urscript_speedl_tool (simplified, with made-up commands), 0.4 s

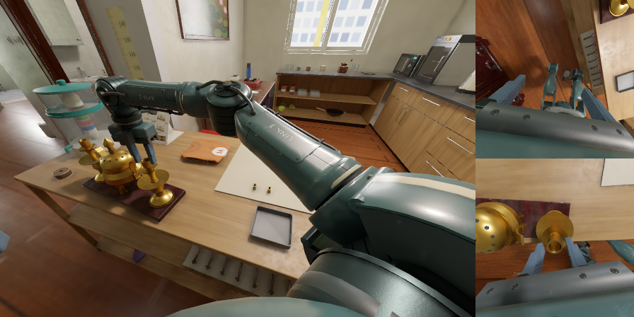R -297 302 411, 0 100 0, 99 0 -13, 42. L -299 163 44, 0 100 0, 80 0 60, 110. Base. Head -37 36. Camera 518, 0 59 81, 100 0 0

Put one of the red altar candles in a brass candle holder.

right: speedl(in_tool([0.098, 0.116, -0.067, -0.01, 0.17, 0.13]), a=5)
right: rq_move(164)
left: speedl(in_tool([0.000, 0.000, 0.000, 0.00, 0.00, 0.00]), a=5)
left: rq_move(0)
set_base([0.000, 0.000, 0.000])
set_head([0.00, 0.00])
